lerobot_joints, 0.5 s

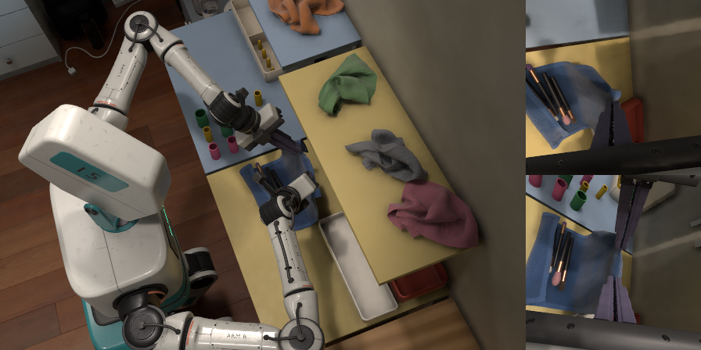R joints 92 30 -96 113 56 -49 -4, 513 53 174, 50 54 -68, 80 0 59, 3. L joints 111 52 -110 125 -115 57 -12, 516 144 181, 58 -23 -78, 80 0 60, 3. Torso joints 302. Base. Camera 267 -600 1515, 9 46 -88, 93 -35 -9
{"right_j1.pos": 92.5, "right_j2.pos": 30.2, "right_j3.pos": -95.7, "right_j4.pos": 113.3, "right_j5.pos": 55.7, "right_j6.pos": -49.4, "right_j7.pos": -3.8, "right_grip.pos": 2, "left_j1.pos": 110.7, "left_j2.pos": 52.0, "left_j3.pos": -110.2, "left_j4.pos": 124.6, "left_j5.pos": -115.2, "left_j6.pos": 56.8, "left_j7.pos": -11.6, "left_grip.pos": 2, "t1.pos": 301.8, "forward.pos": 0.0, "left.pos": 0.0, "turn_left.pos": 0.0}

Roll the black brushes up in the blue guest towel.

{"right_j1.pos": 96.2, "right_j2.pos": 30.3, "right_j3.pos": -92.5, "right_j4.pos": 114.4, "right_j5.pos": 74.4, "right_j6.pos": -54.2, "right_j7.pos": -7.9, "right_grip.pos": 0, "left_j1.pos": 114.6, "left_j2.pos": 51.2, "left_j3.pos": -106.5, "left_j4.pos": 124.8, "left_j5.pos": -96.5, "left_j6.pos": 65.0, "left_j7.pos": -14.9, "left_grip.pos": 0, "t1.pos": 301.9, "forward.pos": 0.2, "left.pos": 0.0, "turn_left.pos": 0.0}
